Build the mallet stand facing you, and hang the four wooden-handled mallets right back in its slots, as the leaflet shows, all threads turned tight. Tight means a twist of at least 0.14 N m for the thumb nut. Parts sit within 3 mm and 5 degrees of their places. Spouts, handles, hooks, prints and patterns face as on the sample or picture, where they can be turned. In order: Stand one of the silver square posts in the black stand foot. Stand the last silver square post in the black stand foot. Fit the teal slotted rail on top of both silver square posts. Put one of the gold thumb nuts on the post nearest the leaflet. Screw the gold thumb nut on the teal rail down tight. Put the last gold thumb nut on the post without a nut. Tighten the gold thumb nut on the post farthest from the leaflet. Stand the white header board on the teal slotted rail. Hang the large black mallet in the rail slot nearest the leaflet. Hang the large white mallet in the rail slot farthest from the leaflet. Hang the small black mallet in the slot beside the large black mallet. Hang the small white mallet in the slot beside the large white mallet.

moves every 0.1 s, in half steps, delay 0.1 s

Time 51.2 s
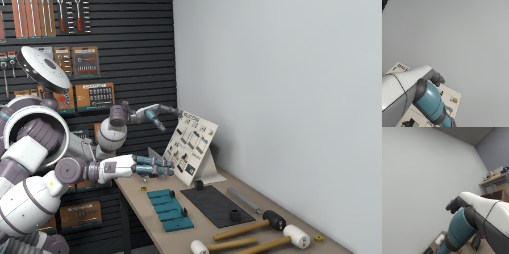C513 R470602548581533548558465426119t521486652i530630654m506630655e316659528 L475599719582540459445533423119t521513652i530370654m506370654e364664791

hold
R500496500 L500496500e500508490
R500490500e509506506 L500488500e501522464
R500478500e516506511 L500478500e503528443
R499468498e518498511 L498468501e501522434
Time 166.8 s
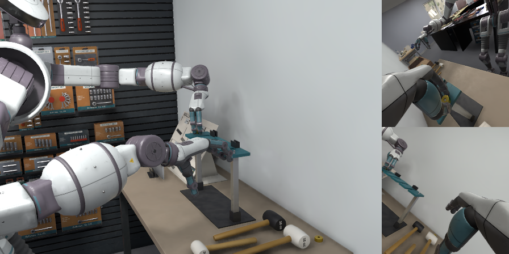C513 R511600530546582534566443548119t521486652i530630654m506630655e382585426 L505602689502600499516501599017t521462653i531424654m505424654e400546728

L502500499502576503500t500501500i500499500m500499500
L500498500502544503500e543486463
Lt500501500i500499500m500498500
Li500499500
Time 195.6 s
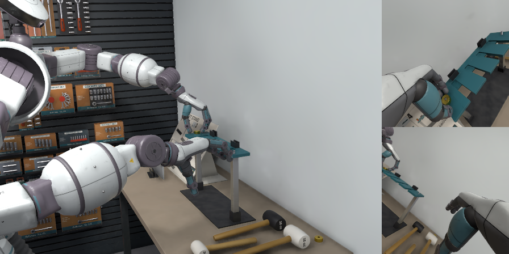C513 R511600530547582534566442548119t521486652i530630654m506630655e382585426 L504602689500600500401500490035t521469653i530415654m506414654e380523740

L502500499500422500500
L503498498502420499500e557494473
L502502499503418500500
L500500497503418500500e570496460
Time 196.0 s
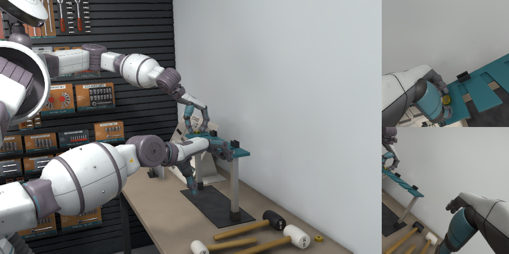C513 R511600530546582534566443548119t521486652i530630654m506630655e382585426 L504603689500600498419499441035t521470653i530415654m506414654e390523736

L502500499501430502500
L502500499501444502500
L499506498501466502500
L499500498503484500500
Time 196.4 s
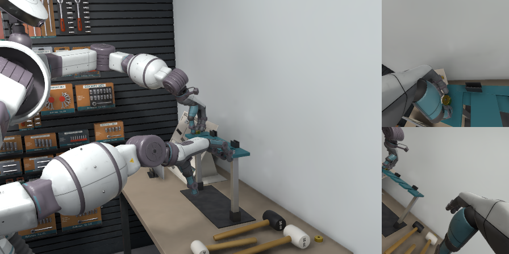C513 R511600530546582534566443548119t521486652i530630654m506630655e382585426 L504603689500600498450498413035t521470653i530415654m506414654e398523731

L498500501
Lt500501500m500501500
Lt500497500i500503500m500504500
Lt500494500i500507500m500507500
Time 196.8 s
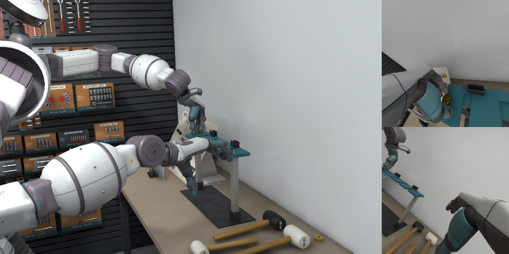C513 R511600530546582534566442548119t521486652i530630654m506630655e382585426 L504603689500600499456500410034t521470653i530415654m506415654e400524729

Lt500490500i500510500m500510500
Lt500490500i500507500m500505500
Li500499500m500505500
Lt501494498i500507498m500502499
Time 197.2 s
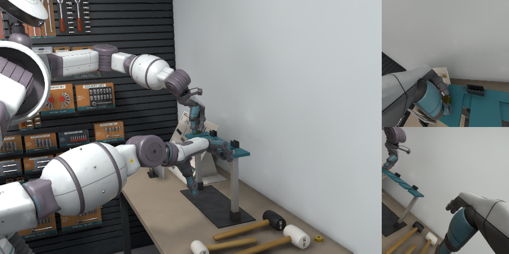C513 R511600530546582534566442548119t521486652i530630654m506630655e382585426 L504602689500600499456500410019t521462653i530420655m506424655e400524729

Lt502481493i499517494m500507497
Lt503471488i499525491m500510495
Lt503472489i499522492
Lt503471489i500523492m501509496
L500500500
hold
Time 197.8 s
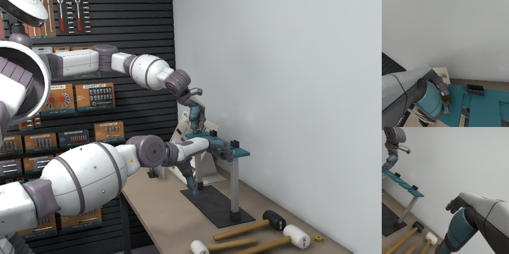C513 R511600530546582534566442548119t521486652i530630654m506630655e382585426 L504603689500600500456500410015t521460652i531423655m506426653e400524729

Lt504469487i498524490m500510496
Lt504466486i497525490m500511496
hold
L500500500500506500500t504470488i499523491m501509496
L500502500500518500500t504476492i500519493m501506497e487492510
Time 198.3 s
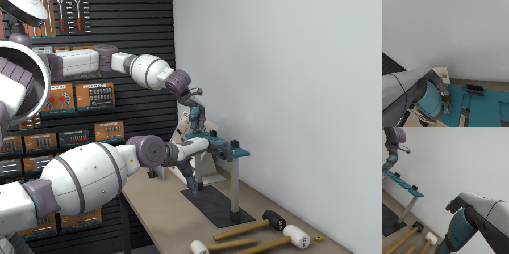C513 R511600530546582534566442548119t521486652i530630654m506630655e382585426 L504603689500600500455500411015t521460652i529423655m505426654e400524730

L498502501500528500500t503479493i500518494
L498500501498534501500t502476491i499519493
L498500501498536501500t502473490i499521492m501507497
L500502500500538500500t502470488i499524491m501508497
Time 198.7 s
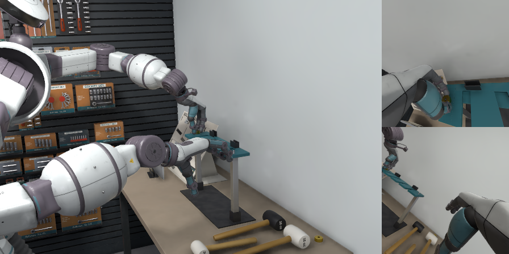C513 R511600530546582534566442548119t521486652i530630654m506630655e382585426 L504603689500600499440499420015t523461652i530423655m505427653e396523732

L499502498500538500500t502467486i499526489m501509496
L499502498500538500500e467496517
L498502501499536498500
L500502500497538500500
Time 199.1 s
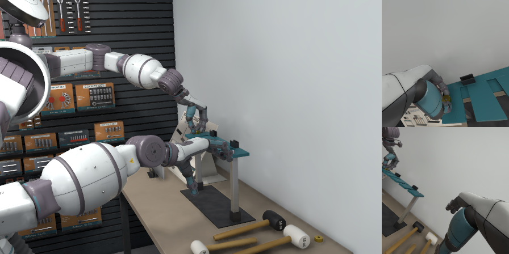C513 R511600530547582534566442548119t521486652i530630654m506630655e382585426 L504603689500600500420500440015t523460652i531423655m505427654e389522736

L500502500498538501500
L499502498500538500500t500469488i498526490
L499502498500534500500e477496512
L499502498498526501500
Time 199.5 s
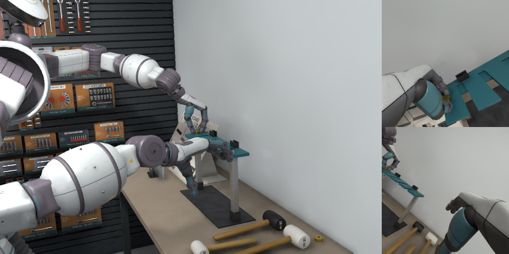C513 R511600530546582534566442548119t521486652i530630654m506630655e382585426 L504603689500600500408500462015t525460652i528422655m505428653e384523739

L500502500498518501500t497470488i501526490m501507497
L500502500500514500500
L500502500500514500500t495471488m501506497
L500502500500514500500t495472489i499523491
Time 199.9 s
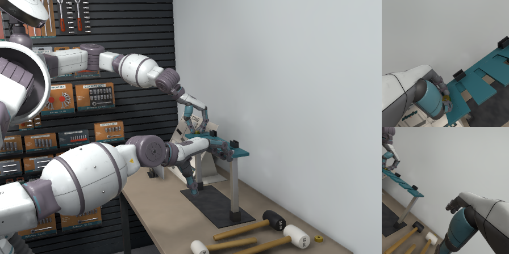C513 R511600530546582534566442548119t521486652i530630654m506630655e382585426 L504602689500600500404500471014t526460652i531423655m505427653e382522739

L498502501498516501500
L498502501498524501500
L498502501500528500500
L500502500500524500500
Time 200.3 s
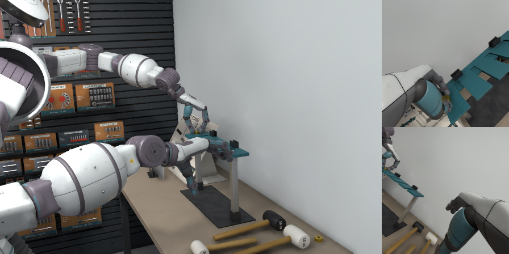C513 R511600530546582534566442548119t521486652i530630654m506630655e382585426 L504602689500600500401500486014t525459652i532424655m505427653e380523741

L500502500500518500500
L500502500498514501500t495472489i497523491m502508497
L500502500498514501500
L500502500500514500500e496494501
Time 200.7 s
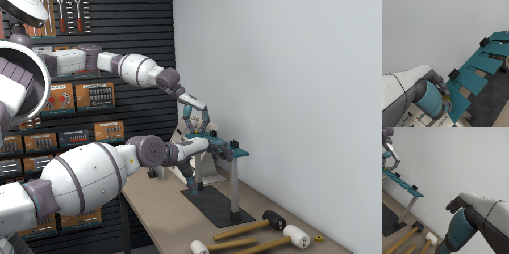C513 R511600530546582534566442548119t521486652i530630654m506630655e382585426 L504602689499600500400499496014t525459652i531424655m505426654e379523741

L500502503500512500500
hold
Lt494472489m501509496
hold
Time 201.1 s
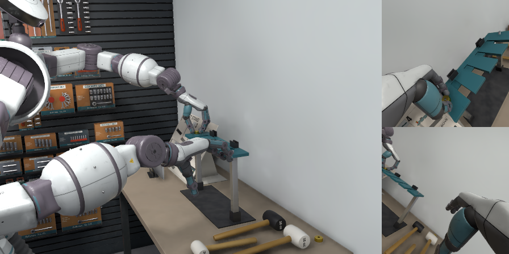C513 R511600530546582534566442548119t521486652i530630654m506630655e382585426 L504602689500600500400500501015t525460652i530423655m505426654e378522741

hold
Lt495481494i499515495m501506498
L498500501t499496499i500504499m501501500
Lt501500500i500499500m500499500
Lt500500499
L500500500500502500500t499501500i500500499m500499500
Li500500499m500499500
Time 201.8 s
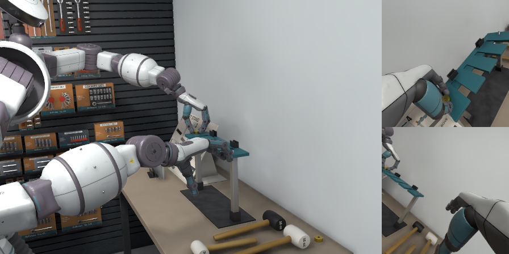C513 R511600530546582534566442548119t521486652i530630654m506630655e382585426 L504602689500600500400500501018t526462652i530421655m505424654e378522741

Lt499503500i500497500m500496500
Lt498508500i499493500m501490500
Lt497508500i499492500m501488499
Lt497505501i499496500m501493500
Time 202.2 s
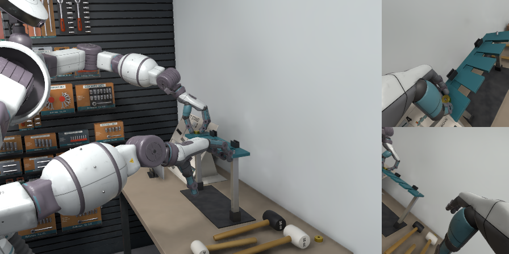C513 R511600530546582534566442548119t521486652i530630654m506630655e382585426 L504602689500600500400500502029t524467653i530416655m505418654e378522741

Lm500499500
Li500502500
hold
hold
L500500500500496500500
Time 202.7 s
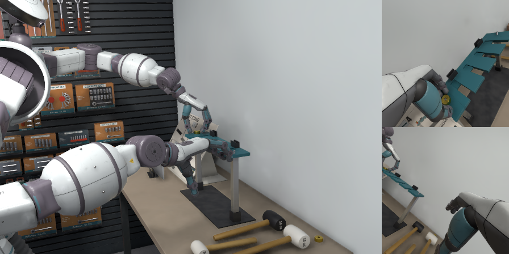C513 R511600530546582534566442548119t521486652i530630654m506630655e382585426 L504602689500600500400500502035t522470654i530415655m506414654e378522741

L501498502500480500500
L501498502500462500500
L502498499500444500500e524496489
L502500499500432500500
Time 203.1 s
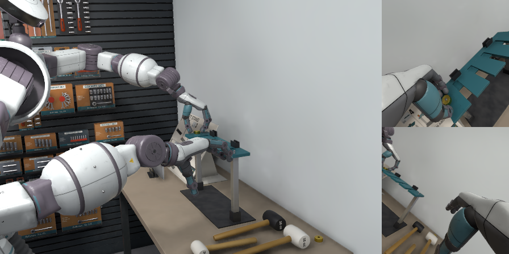C513 R511600530546582534566442548119t521486652i530630654m506630655e382585426 L504602689499600499402499479035t522470654i530415655m506415654e380522740

L502500499500426500500e546496478
L502504499500428500500
L502504499503440500500
L500504497503456500500e542498479
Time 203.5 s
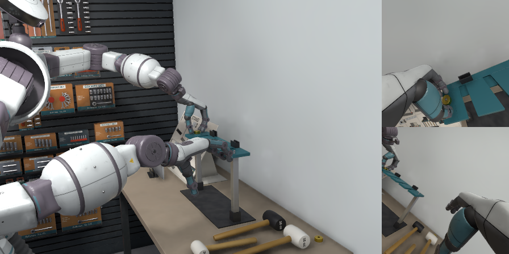C513 R511600530546582534566443548119t521486652i530630654m506630655e382585426 L504603689500600498423499437035t522470654i530415655m506415654e389523736

L500500500503476500500
L500500500
hold
Lt500496499i500502500m500502500
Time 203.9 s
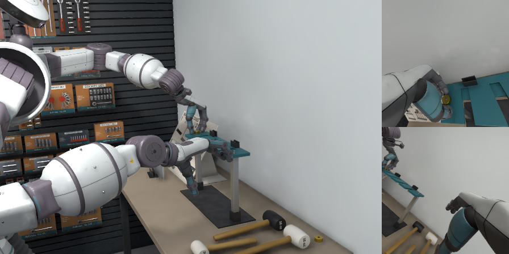C513 R511600530547582534566442548119t521486652i530630654m506630655e382585426 L504602689500600499430499429035t521470654i530415654m506415654e392522734

Lt500493499i500506500m500505500
Lt500490500i500509500m500509500
Lt500490500i500510500m500510500
Lt500496499i500503499m500500499
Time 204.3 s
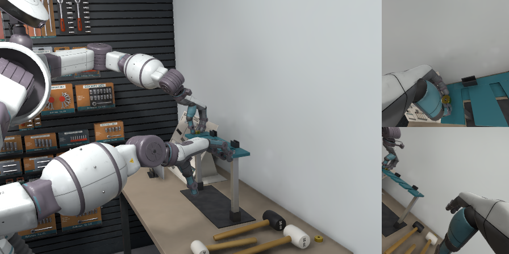C513 R511600530546582534566442548119t521486652i530630654m506630655e382585426 L504602689500600499430500429020t521463654i530421655m506423654e392522734

Lt502483494i500511496m500502498
Lt504470487i500519491m501505496
Lt504467487i500523491m501508497
Lt503468487i499526490m501509497
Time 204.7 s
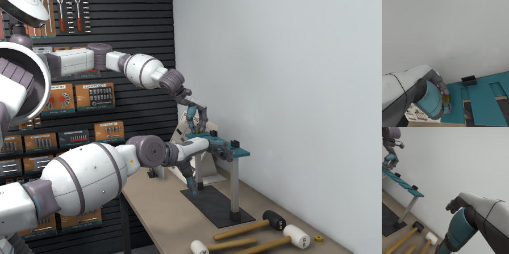C513 R511600530546582534566442548119t521486652i530630654m506630655e382585426 L504603689500600500430500429016t522459652i531421654m506424652e392522734

Lm500509497
hold
hold
hold
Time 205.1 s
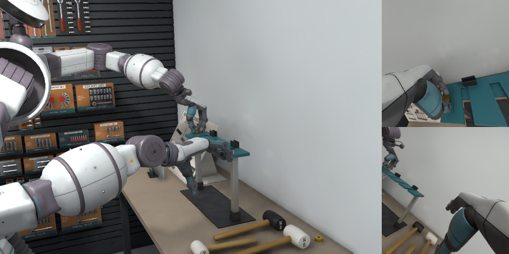C513 R511600530546582534566442548119t521486652i530630654m506630655e382585426 L504603689500600499430499429016t522459652i530422654m506425653e392522734

L500500500500506500500
L498500501500516500500
L498500501500526500500
L498500501500528500500
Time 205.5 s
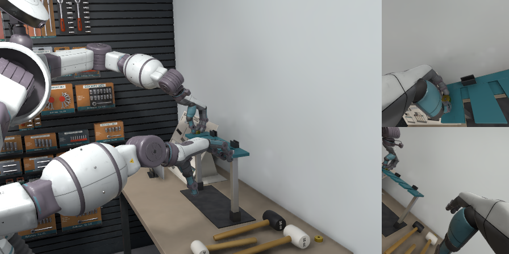C513 R511600530546582534566442548119t521486652i530630654m506630655e382585426 L504603689500600500424499435015t523459652i530421654m506426652e390522736

L500500500500530500500
L500500500500530500500
L499502498499530498500e476496511
L497502500497530500500
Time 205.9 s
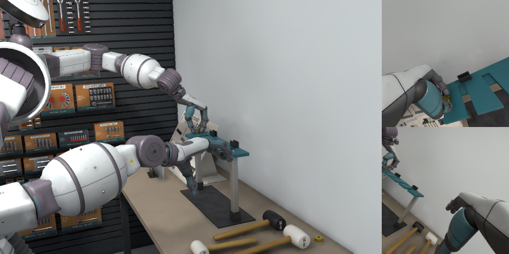C513 R511600530546582534566442548119t521486652i530630654m506630655e382585426 L504603689500600500412500452014t525459652i530421654m505426652e386522738

L498500501498530501500
L500502500500528500500t498469487i499527490
L500502500500522500500
hold
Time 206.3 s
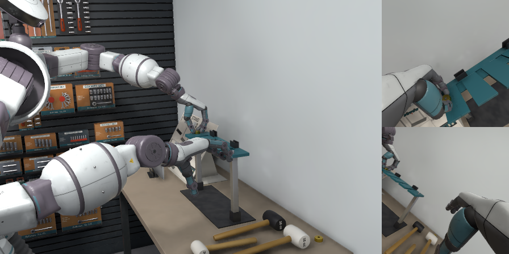C513 R511600530546582534566442548119t521486652i530630654m506630655e382585426 L504603689500600500405500468013t526458652i532421655m505427652e382522739

hold
L502502499500502500500t496470487m501505498
hold
Lt496477491i498521492m501504498
Lt499492498i499507498m500501499
L500500497t501500500i499500500m500499500
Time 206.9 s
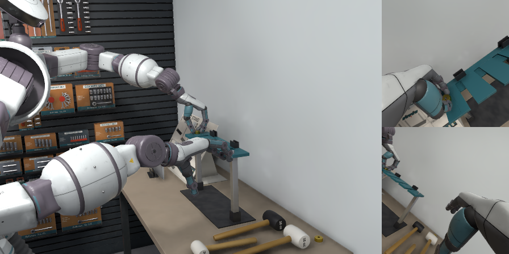C513 R511600530546582534566442548119t521486652i530630654m506630655e382585426 L504602689499600500405499470013t526458652i532420655m505427652e382522740

Lt500501500i500499500
Lt500501500m500499500
Lm500499500
Lt499502500i500498500m500496500
Lt498508500i500494500m500491501
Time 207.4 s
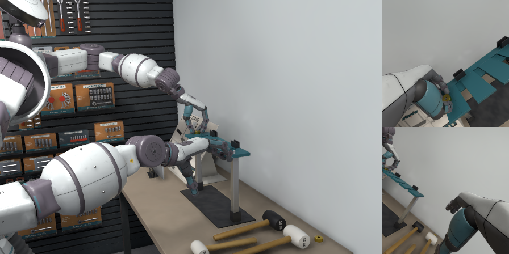C513 R511600530546582534566442548119t521486652i530630654m506630655e382585426 L504602689499600500405499470018t527460652i532418655m505425652e382522740

Lt496510501i499494500m501489502
Lt496508501i498497500m501491502
Lt497503500m501496501
Lt498500500
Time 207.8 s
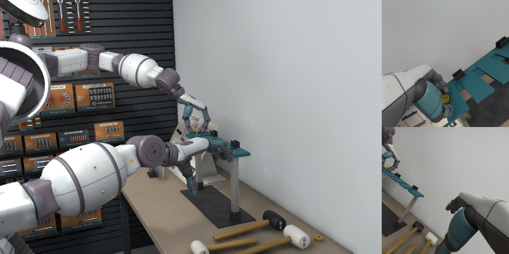C513 R511600530546582534566442548119t521486652i530630654m506630655e382585426 L504602689499600500405499470035t523470653i530413655m506414654e382522739

Li499500499m500501500
hold
hold
R508506504500504503500t500503501i500497501m500497500 L500494500i500501500
R519512509501508504500t500506501i500493501m500493500 L500486500
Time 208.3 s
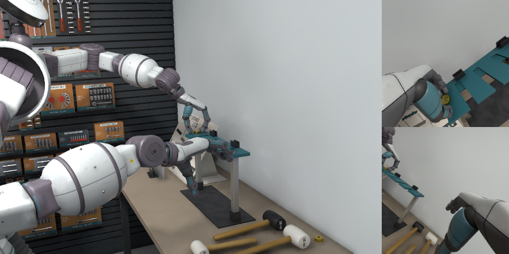C513 R511600530546582534566443548119t521486652i530630654m506630655e382586426 L504602689499600500405499470035t521469653i529413654m506415654e382522739

R537522517500516507500t500510501i500490501m500490500e537548533 L498474501
R552532524500522510500t500511501i500490500m500489500 L497466502
R564538530500526513500t500511500i500491500m500489500 L490468510500502497500
R567540533501528514500t500511500i500490500m500489500 L481478519501502494500
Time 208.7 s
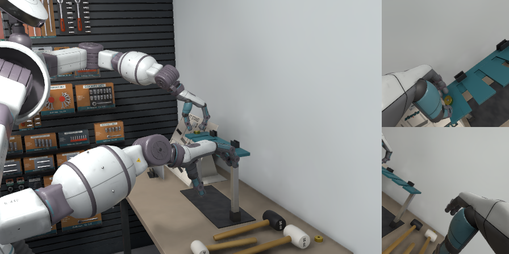C513 R519605533545584529575447540100t522498653i530618655m506619654e392598435 L503597689500600500405500470034t521469653i529415654m506415654e380520740

R572540536499530516500t500510500i500489500m500489500 L467494532500502490500e442500523
R577544537499534516500t500510500i500489500m500489500 L452514546501502484500
R584548540497536517500t500511500i500490500m500489500 L440538554502504479500
R587550543499536518500t500510500i500490500m500489500 L430558554503506473500
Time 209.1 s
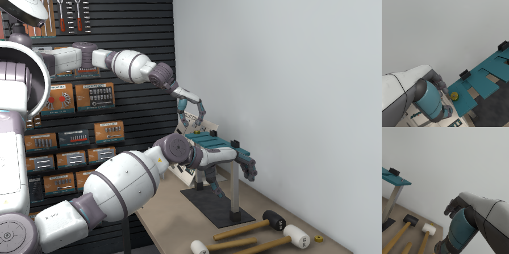C513 R532613538541589521585454525077t522509653i530606655m506607654e403610449 L498596695506600501404506471034t521469653i529415654m506415654e371521744

R589548543499536518500t500509500i500489500m500489500 L429566545503508468500
R589550543499538518500t500509500i500489500m500488500 L426574528505508464500
R588552542499538518500t500509500i500489500m500488500 L429574508507510462500e398564511
R586550539497536517500t500509500i500494500m500495500 L433570490508510464500
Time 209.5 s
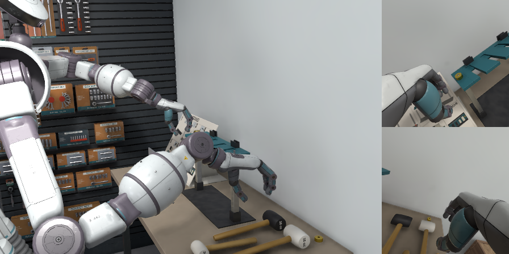C513 R551624547532594511595468499049t522522654i530591655m506591655e424624480 L483610704529595504407530477034t521469653i529415654m506415654e343536750

R585550537497534517500t500504500i500499500 L439564478508512467500
R587550537499536516500t500508498i500492498m500496499 L443556470506512471500
R589552539500538517500t500501500i500498500m500498500 L450546470507510475500
R590554541499538518500t500502500e581472619 L463532477504506482500
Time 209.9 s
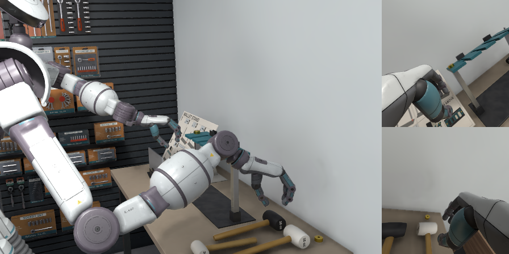C513 R568634554522597505595480476034t522531653i530584654m506585654e439625504 L472622700549587506414550486034t521469653i529415654m506415654e330546750

R591554539499536518500t501510498i500495499m500498499 L478520484503504488500
R593554538499538518500t500501500i500501500m500501500
R590558538499536518500m500501500 L498506497499502498500
R582552534496532515500m500501501
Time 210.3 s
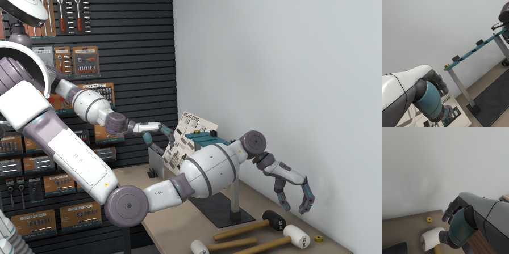C513 R583643560510599502589492455026t522536652i530581654m506584654e452618521 L468625698556583507418556490034t521469653i529415654m506415654e328549749

R569550526497528512500
R549546516499520508500 L499500498500500500500
R534542505500512503500
R519538496
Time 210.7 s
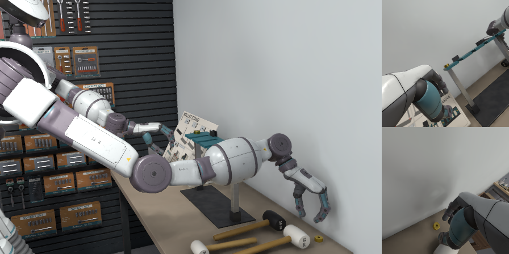C513 R597653566500600500579500439033t521531653i530585655m506585655e467601541 L468625698556583506418556489034t521469653i529415654m506415654e328549749

R511532492500502500500
R505524494500500500500
R503514498
hold
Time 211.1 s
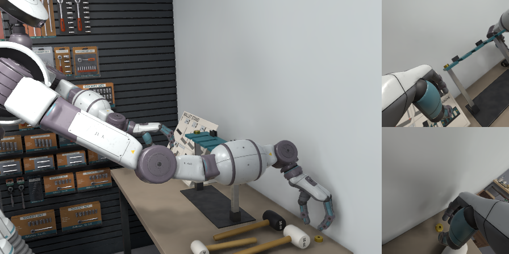C513 R600659565500600500578500437033t521531653i530585655m506585655e470597544 L468625697556583506418556490034t521469653i529415654m506415654e328549749

R500502500
hold
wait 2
R505506496
R510512493
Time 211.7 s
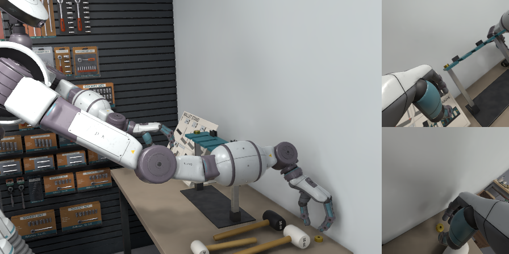C513 R601660565500600500578500437033t521531653i530585655m506585655e470597544 L468625698556583506418556490034t521469653i529415654m506415654e328549749

R513520490
R512528489502500499500
R507534492
R505534496
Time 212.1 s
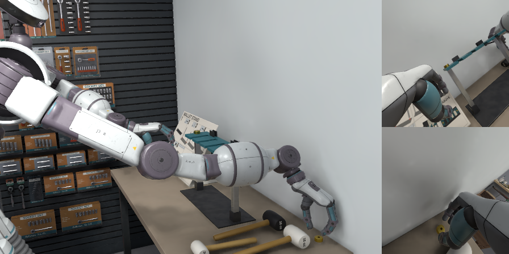C513 R603665563500600500578500437033t521531653i530585655m506585655e472594546 L468625698556583506418556489034t521469653i529415654m506415654e328549749

R503524500
R500514500
hold
R500502500
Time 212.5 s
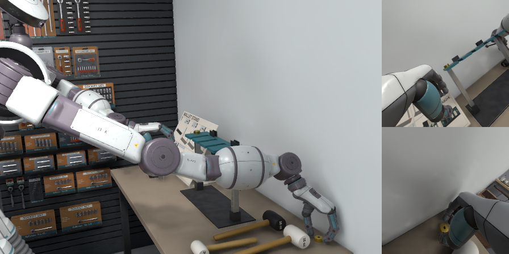C513 R603669563500600501578500437033t521531653i530585655m506585655e472593547 L468625698556583506418556489034t521469653i529415654m506415654e328549749

hold
R500502500
hold
hold
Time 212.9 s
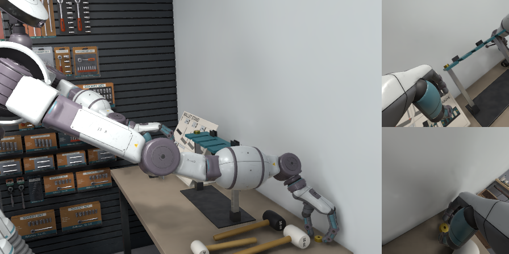C513 R603669563501600501578500437033t521531653i530585655m506585655e472592547 L468625698556583506418556490034t521469653i529415654m506415654e328549749

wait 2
R500502500
R500506500
R500508500
R500508500
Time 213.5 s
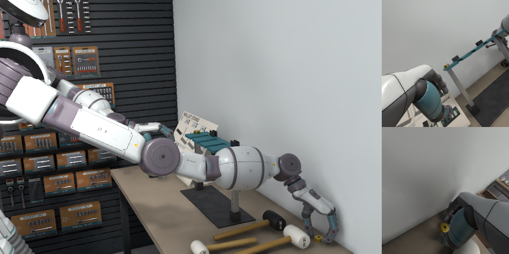C513 R603670563500600500578500437033t521531653i530585655m506585655e472592548 L468625698556583506418556490034t521469653i529415654m506415654e328549749

R500508500
R500500500
hold
hold
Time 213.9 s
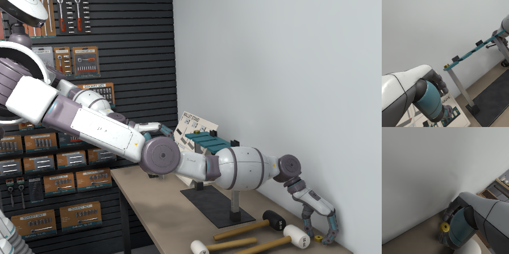C513 R603670563501600501578500437033t521531653i530585655m506585655e472592548 L468625698556583506418556489034t521469653i529415654m506415654e328549749

hold
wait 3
Rt500502500i500499500m500498500
Rt500505500i500495500m500495500
Rt500505500m500495500
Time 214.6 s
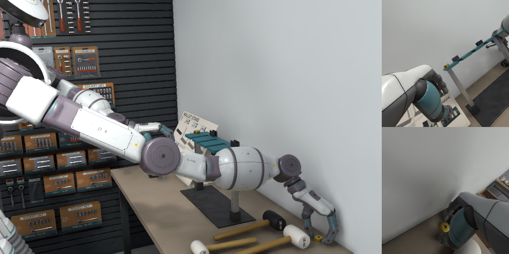C513 R603670563501600500578500437030t521533653i530584655m506583655e472592548 L468625698556583506418556490034t521469653i529415654m506415654e328549749

Rt500504500i500495500m500495500
Rt500504500i500495500m500495500
Ri500495500m500495500
Rt500501500i500497500m500494500
